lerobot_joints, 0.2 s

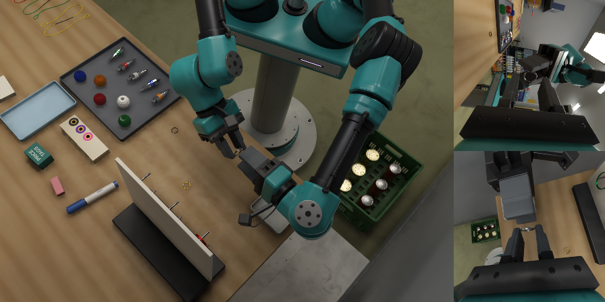R joints -22 42 88 26 28 -66, 688 42 162, 30 63 -72, 90 -44 -1, 24. L joints 0 60 52 61 105 -22, 703 82 167, -42 -91 -2, -1 -2 100, 37. Camera 1118 166 972, -45 -15 -88, -38 92 4
{"right_j1.pos": -21.8, "right_j2.pos": 41.6, "right_j3.pos": 88.0, "right_j4.pos": 26.2, "right_j5.pos": 28.3, "right_j6.pos": -65.8, "right_grip.pos": 25, "left_j1.pos": -0.1, "left_j2.pos": 60.4, "left_j3.pos": 51.8, "left_j4.pos": 61.2, "left_j5.pos": 105.1, "left_j6.pos": -22.0, "left_grip.pos": 39}

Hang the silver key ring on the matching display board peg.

{"right_j1.pos": -22.6, "right_j2.pos": 42.0, "right_j3.pos": 87.5, "right_j4.pos": 16.8, "right_j5.pos": 27.9, "right_j6.pos": -50.9, "right_grip.pos": 1, "left_j1.pos": 0.8, "left_j2.pos": 59.5, "left_j3.pos": 49.9, "left_j4.pos": 56.0, "left_j5.pos": 105.1, "left_j6.pos": -21.3, "left_grip.pos": 39}
